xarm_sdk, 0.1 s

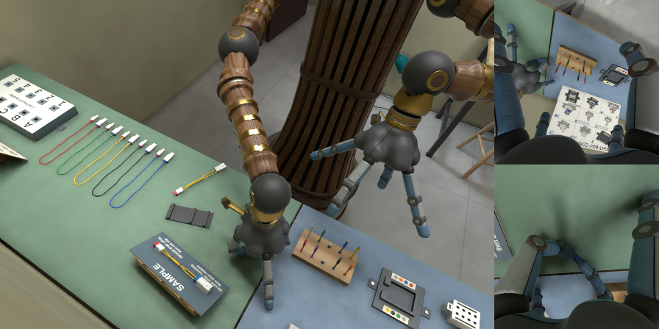R 824 89 799, 0 -1 -100, -65 76 0, 15, tips 0 -18 162, 138 0 164, 0 17 161, -140 0 163. L 671 252 1014, 34 0 -94, -87 37 -32, 195, tips 0 110 179, 146 0 158, 0 -109 179, -144 0 160. Base. Camera 1151 198 1577, -57 -29 -77, -51 86 6
right.set_servo_cartesian([824.5, 88.5, 799.4, -179.7, -0.3, -139.6])
right.set_gripper_position(65)
right.move_thumb(0.0, -17.6, 161.6)
right.move_index(138.2, -0.2, 164.4)
right.move_middle(-0.2, 17.1, 161.1)
right.move_ring(-139.8, -0.1, 162.9)
left.set_servo_cartesian([670.9, 252.1, 1014.3, -161.4, 7.6, -110.6])
left.set_gripper_position(850)
left.move_thumb(0.0, 110.3, 178.9)
left.move_index(145.8, 0.0, 157.8)
left.move_middle(-0.2, -109.2, 179.1)
left.move_ring(-143.6, 0.0, 159.8)
base.move(0.0, 0.0, 0.0)

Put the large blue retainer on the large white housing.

right.set_servo_cartesian([824.2, 88.4, 799.3, -179.8, -0.2, -139.6])
right.set_gripper_position(0)
right.move_thumb(0.0, -15.2, 159.7)
right.move_index(130.4, -0.2, 170.3)
right.move_middle(-0.2, 13.0, 158.6)
right.move_ring(-132.4, -0.1, 168.5)
left.set_servo_cartesian([671.2, 252.1, 1014.0, -161.4, 7.5, -110.7])
left.set_gripper_position(838)
left.move_thumb(0.0, 104.3, 178.9)
left.move_index(145.9, 0.0, 158.0)
left.move_middle(-0.2, -104.2, 179.1)
left.move_ring(-145.6, 0.0, 157.7)
